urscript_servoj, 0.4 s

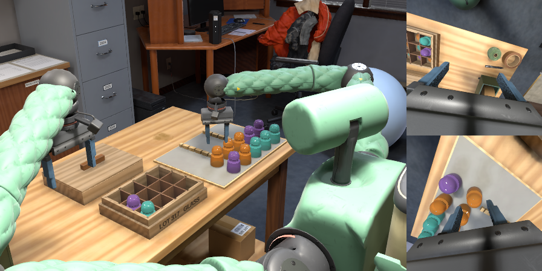R joints 122 69 -116 116 -78 89 -89, 663 -414 115, 0 0 -100, 73 68 0, 56. L joints 127 57 -98 115 118 -103 60, 610 276 326, 0 0 -100, 0 100 0, 110. Torso joints 492. Base. Camera -214 875 883, 53 -73 -43, -81 -58 -2
servoj([2.1362, 1.1983, -2.0294, 2.0160, -1.3673, 1.5512, -1.5551]) # right
rq_move(126) # right
servoj([2.2201, 1.0015, -1.7055, 2.0148, 2.0624, -1.7907, 1.0452]) # left
rq_move(0) # left
set_torso([0.492])
set_base([0.000, 0.000, 0.0000])

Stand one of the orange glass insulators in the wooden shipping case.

servoj([2.1432, 1.1971, -2.0598, 2.0204, -1.3750, 1.5278, -1.5552]) # right
servoj([2.2206, 1.0010, -1.7052, 2.0140, 2.0630, -1.7914, 1.0450]) # left
